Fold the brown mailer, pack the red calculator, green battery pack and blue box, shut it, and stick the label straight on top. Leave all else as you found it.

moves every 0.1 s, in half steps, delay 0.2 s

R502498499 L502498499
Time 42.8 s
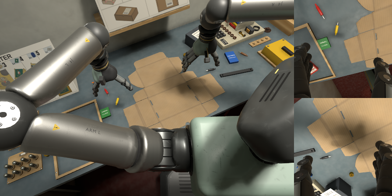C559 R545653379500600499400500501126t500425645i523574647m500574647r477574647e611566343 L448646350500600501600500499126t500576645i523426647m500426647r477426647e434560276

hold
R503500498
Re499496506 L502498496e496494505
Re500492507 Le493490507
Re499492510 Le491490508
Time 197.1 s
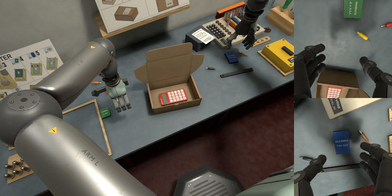C559 R602667420500600500599500512070t500455645i523543647m500543647r477543647e630567356 L451663347499600503468497595073t500546645i523454647m500455647r477455647e444562277

L403506488496494500500
L441504492
L481500496
hold
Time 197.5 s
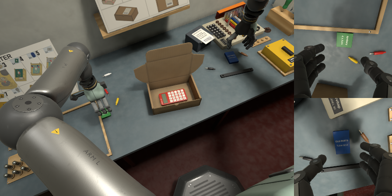C559 R601667420500600500599500512070t500455645i523543647m500543647r477543647e630567356 L431665345500600500463500593076t500547645i523454647m500454647r477454647e443565276

hold
hold
L502498499500498500500
L503500498
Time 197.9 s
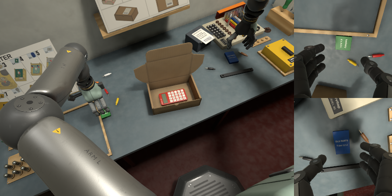C559 R602667420500600500599500512070t500455645i523543647m500543647r477543647e630567356 L428665344500600500463500593076t500547645i523454647m500454647r477454647e443565277

hold
hold
hold
R499526498t500499500i500501500m500501500r500501500 L501526497500502500500
R498554501500498500500 L501556497
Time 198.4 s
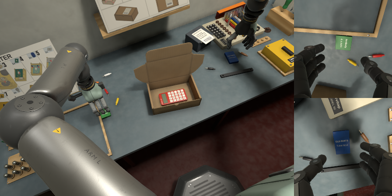C559 R601667420500600500599500512070t500455645i523543647m500543647r477543647e630567356 L429665345500600500462500593076t500547645i523454647m500454647r477454647e443565277

R497566502 L499566498500504500500
R495560503500498500500t500499500r500501500 L500558500
R500544500 L501544497
R501530497 L502530496
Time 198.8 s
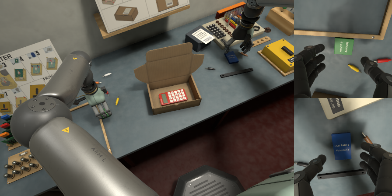C559 R601677421500600500599500512071t500455645i523544647m500544647r477544647e626574356 L428675345500600499464501593076t500547645i523454647m500454647r477454647e445571279

R501524494 L502524496
R501522494 L502524496
R502514496 L501514497
hold
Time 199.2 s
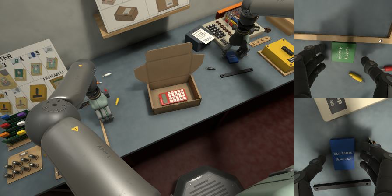C559 R600686421500600499599500513072t500454645i523544647m500544647r477544647e622580356 L428684345500600499465501593076t500547645i523454647m500454647r477454647e446576280

hold
Rt500502500i500498500m500499500r500498500 Lt500498500i500502500m500502500r500502500
Rt500505500i500495500m500495500r500495500 Lt500495500i500505500m500505500r500505500
hold
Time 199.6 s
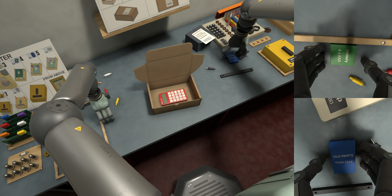C559 R601688421500600500599500513072t500454645i523544647m500544647r477544647e622582356 L428686345500600499464500593076t500547645i523454647m500454647r477454647e446578281

Rt500505500i500495500m500495500r500495500 L501498497t500495500i500505500m500505500r500505500
Rt500505500i500495500m500495500r500495500 Lt500495500i500505500m500505500r500505500
Rt500505500i500495500m500495500r500495500 Li500505500m500505500r500505500
Rt500505500i500495500m500495500r500495500 Lt500495500i500505500m500505500r500505500
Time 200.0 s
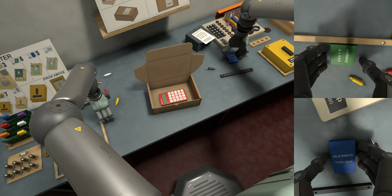C559 R601688421500600500599500513063t500459645i523539647m500539647r477539647e622582356 L428686345500600500464500593066t500543645i523459647m500459647r477459647e446578281

Rt500505500i500495500m500495500r500495500 Lt500495500i500505500m500505500r500505500
Rt500505500i500495500m500495500r500495500 Lt500495500i500505500m500505500r500505500
Rt500505500i500495500m500495500r500495500 Lt500495500i500505500m500505500r500505500
Rt500505500i500495500m500495500r500495500 Lt500495500i500505500m500505500r500505500
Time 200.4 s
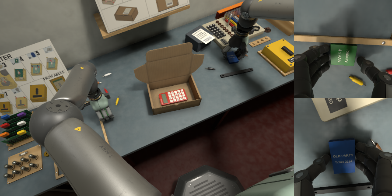C559 R601688421500600500599500513053t500463645i523534647m500534647r477534647e622582356 L428686345500600500464500593058t500539645i523464647m500463647r477464647e446578281

Rt500501500i500495500m500494500r500495500 Lt500495500i500505500m500505500r500505500
Rt500504499i500498499m500498499r500498499 Lt500500499i500501500m500501500r500505500
Rt500513497i500495499m500495499r500494499 Lr500505500
Rt500522494i500491498m500491498r500491498 Lr500505500
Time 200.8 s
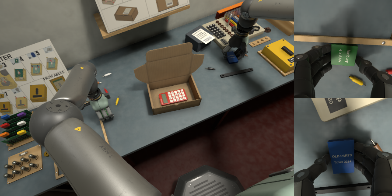C559 R601688421500600500599500513047t500465645i523530647m500530647r477530647e622582356 L428686345500600500464500593049t500535645i523468647m500468647r477470647e446578281

Rt500523493i500490497m500490497r500490497 Lr500505500
Rt500523493i500488497m500488497r500488497 Lt500500501r500505500
Rt500522494 Lr500505500
Lr500505500
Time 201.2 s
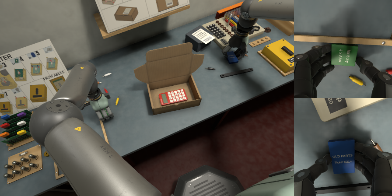C559 R601688421500600500599500513044t500468644i523530646m500530647r477530646e622582356 L428686345500600499464500593051t500536644i523468647m500468647r477475647e446578281

Lr500505500
Lr500505500
Lr500505500
Lr500505500
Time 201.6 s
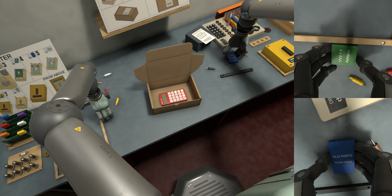C559 R601688421500600500599500513044t500468644i523530646m500530646r477530646e622582356 L428686345500600499464500593051t500536645i523468647m500468647r477481647e446578281

Lr500505500
Lr500505500
Lr500506500
Lr500506500
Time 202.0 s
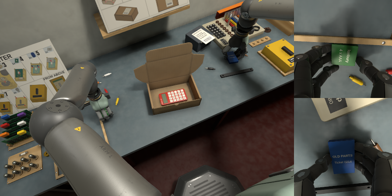C559 R601688421500600500599500513044t500468644i523530646m500530646r477530646e622582356 L428686345500600500464500593051t500536645i523468647m500468647r477486647e446578281

Lr500506500
Lr500506500
Lt500494499i500503500m500503500r500502499
Lt500486497i500507499m500507499r500505497
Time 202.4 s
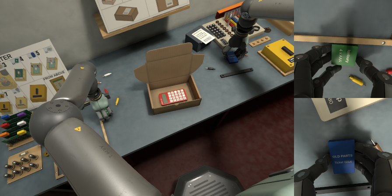C559 R601688421500600500599500513044t500468644i523530646m500530646r477530646e622582356 L428686345500600500464500593051t500536645i523468647m500468647r477492647e446578281

Lt500478494i500512497m500511497r500508495
Lt500478494i500512497m500512497
Lt500479494i500514497m500515497r500507497
Lt500482495m500515497r500502500
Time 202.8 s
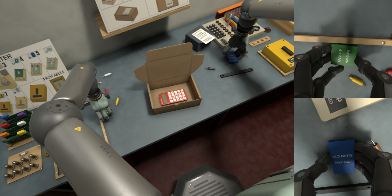C559 R601688421500600500599500513044t500468644i523530646m500530646r477530646e622582356 L428686345500600500464500593047t500533645i523469647m500468647r477497645e446578281

Lt500487497i500513498m500513498r500497502
Li500512498r500499501
hold
Lr500502499
R501496494
hold
R501496494
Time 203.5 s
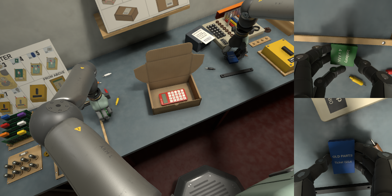C559 R601688421500600500599500513044t500468644i523530646m500530646r477530646e622582356 L428686345500600499464500593047t500532645i523468647m500468647r477501643e446578281

hold
hold
R501474494 L506474499
R501446494 L509444499
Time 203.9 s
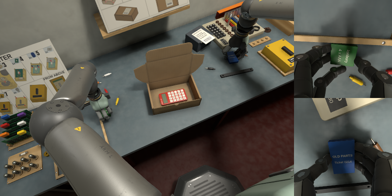C559 R601688421500600500599500513044t500468644i523530646m500530646r477530646e622581356 L428686345500600499464500593047t500532645i523469647m500468647r477502643e446578281

R502418496 L516416499
R501404490500502500500 L529402501
R491416470500518500500 L547414504502502499500t500485496i500512497
R481442451500536500500 L571438508503504501500
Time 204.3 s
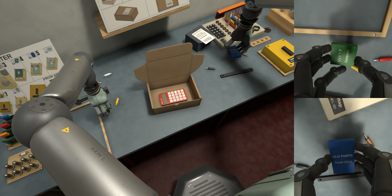C559 R600674421500600500599500513044t500468644i523530646m500530646r477530646e626574356 L431672345500600500464500593047t500532645i523469647m500468647r477502643e444571278

R471470431498552501500 L595468509503506501500t500486497
R461486416498566501500 L617488514506510501500t500487497m500512498r500499501
R460494409500572500500 L624496514506510501500
R459494408501572502500e525500494 L624498514504510500500
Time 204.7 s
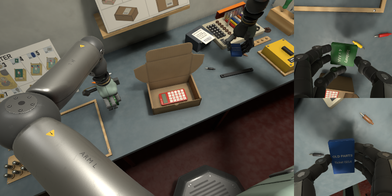C559 R595663409500600500598500482044t500468644i523530646m500530646r477530646e637564354 L448661347499600503468497595047t500532645i523469647m500468647r477502643e443563276

R459492408499572503500e516490495 L620500515503510501500
R459492408498572501500e508494497 L618502516502508499500
R460492409498572501500e497488499 L617506517497508499500
R458494411498572501500e489488502 L610508518494510499500i500511498r500501499
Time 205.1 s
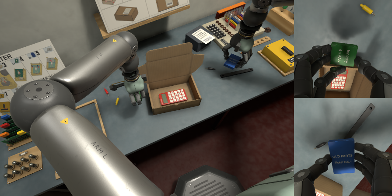C559 R587662392500600501579500438044t500468644i523530646m500530646r477530646e645564353 L472661351498600506475494597047t500532645i523469647m500468647r477501644e448563283

R457492409498572501500e483486503 L609508519493510497500
R463494415498566501500e479490504 L600508517493508497500
R478494446500540500500 L562506508
R492498479500514500500 L522500501r500499501
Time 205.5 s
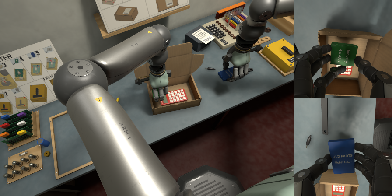C559 R577661370500600500529500404044t500468644i523530646m500530646r477530646e644561352 L500663356500600501482499598047t500532645i523469647m500468647r477502643e462565295

L499498498500500500500
L496498498
hold
hold
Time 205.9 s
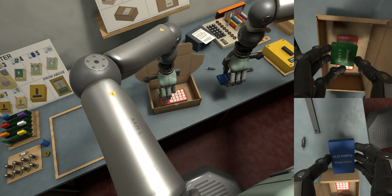C559 R576661365500600501517501402044t500468644i523530646m500530646r477530646e642560353 L506664357500600500483500599047t500532645i523469647m500468647r477501644e468566299

Lr500501499
L498496497
R499498498 L495496496
hold
Lr500499500
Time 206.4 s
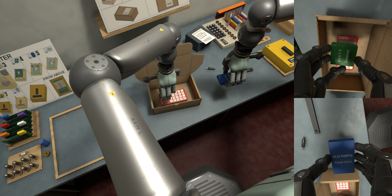C559 R576661365500600500517500402044t500468644i523530646m500530646r477530646e643561353 L505664357500600500483500599047t500532645i523469647m500468647r477501643e468566299

hold
hold
L499518503
L500538507
R499498498 L498548508
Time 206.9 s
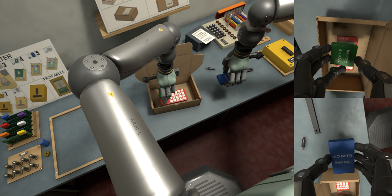C559 R576661365500600500517500402044t500468644i523530646m500530646r477530646e642561353 L505664356500600500483500599047t500532645i523469647m500468647r477501643e468566299

L500548507
L499544503
L499536498m500512497
L501528497
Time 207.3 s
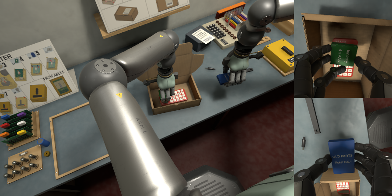C559 R576661365500600500517500402044t500468644i523530646m500530646r477530646e642561353 L505674359500600500483500599047t500532645i523469647m500468647r477501643e471572301

L501520497t500490498i500509498m500509498
L501510497t500497499i500503499m500503499
Lt500501500i500499500m500499500
Lr500499500
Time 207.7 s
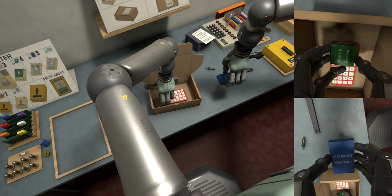C559 R576661365500600500517500402044t500468644i523530646m500530646r477530646e642561353 L505680359500600500483500599047t500532645i523469647m500468647r477501643e472576301

L498498497i500499500m500499500r500498500
Lt500501500i500499500m500499500
Lt500503500i500497500m500497500r500496500
Lt500507500i500493500m500493500r500489502
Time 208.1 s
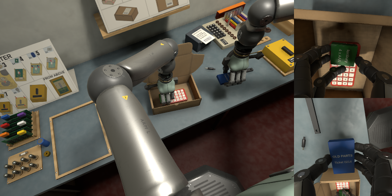C559 R576661365500600500517500402044t500468644i523530646m500530646r477530646e642561353 L505681359500600500483500599050t500534645i523467647m500466647r477501643e472577301

Lt500510500i500491500m500491500r500482503
Lt500510500i500491500m500491500r500478503
Lt500507500i500495500m500495500r500477502
Lt500503500i500498500m500498500r500479501
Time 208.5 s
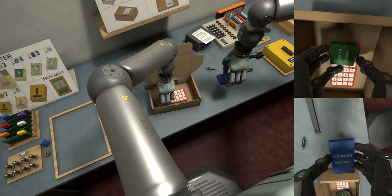C559 R576661365500600500517500402044t500468644i523530646m500530646r477530646e642561353 L505681359500600500483500599060t500539645i523461647m500461647r477491644e472577301

Lt500499500i500501500m500501500r500482501
Li500502500m500502500r500487500
Lt500498500m500503500
hold
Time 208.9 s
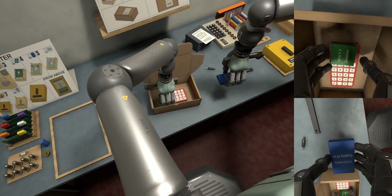C559 R576661365500600500517500402044t500468644i523530646m500530646r477530646e642561353 L505681359500600500483500599071t500545645i523457647m500456647r477467646e472577301

hold
L501490497t500501500i500498500m500498500r500497500
L501478497m500498500
L500450493e494466499
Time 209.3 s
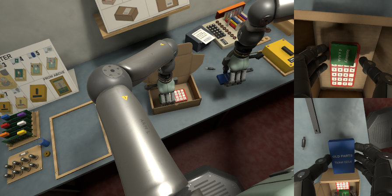C559 R576661365500600500517500402044t500468644i523530646m500530646r477530646e642561353 L505681359500600500483500599067t500543645i523458647m500459647r477459646e472577301

R492498495 L497424488t500498500i500502500m500502500r500502500
R459502490 L481414481t500494500i500506500m500506500r500506500
R419506484 L457424473500498496500t500491500i500509500m500509500r500510500
R398506484 L425440471500498493500t500489500i500511500m500511500r500512500
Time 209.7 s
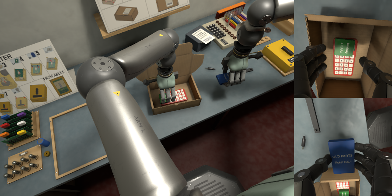C559 R574661365500600500517500401044t500468644i523530646m500530646r477530646e642560353 L504669358500600500483500599068t500544645i523458647m500458647r477458646e469569300

R397508482 L398458469499498491500t500488500i500512500m500512500r500512500
R401506482 L392466471499498491500t500498500i500502500m500501500r500501500
R404506482 L397464475500500493500t500490498i500505499m500505499r500504499
R404506482 L412466491500498493500t500498500m500502500r500502500
